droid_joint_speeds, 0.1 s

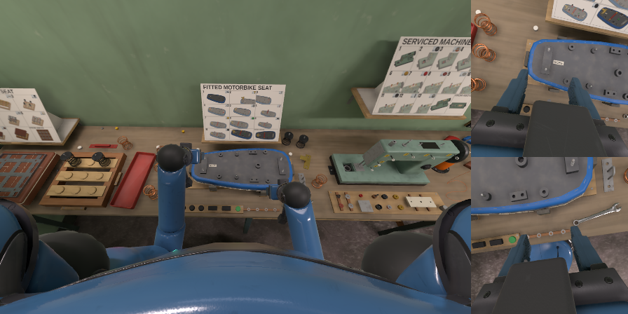R joints -14 -22 142 -6 -97 12, 358 -167 240, 40 -1 -92, 0 -100 1, 64. L joints -10 -1 139 -5 -104 6, 471 173 330, 56 -1 -83, -2 -100 0, 64. Torso joints 783. Base. Head 0 58. Camera 100 5 914, 53 0 -85, 0 -100 0

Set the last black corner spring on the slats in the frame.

[0.00, 0.00, 0.00, 0.00, 0.00, 0.00, 0.32, 0.00, 0.00, 0.00, 0.00, 0.00, 0.00, 0.32, 0.000, 0.003, -0.190, 0.00, 0.00, 0.00]
